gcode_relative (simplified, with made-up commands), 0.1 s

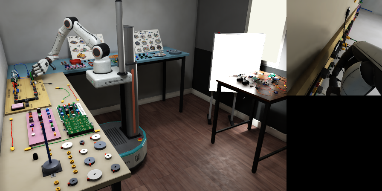R 621 -322 901, 94 0 -35, -2 100 -7, 0, tips 26 53 155, 26 77 157, 9 64 89, -15 61 79, -32 59 72. Base. Camera 625 1873 1516, -42 -82 -39, -89 46 -2

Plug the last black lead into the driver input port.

G91 G1 X-0.1 Y0.4 Z-0.5 A0.0 B0.5 C0.0 S0.0
M100 (thumb) 0.0 2.1 -1.5
M100 (index) 0.5 -2.5 -1.5
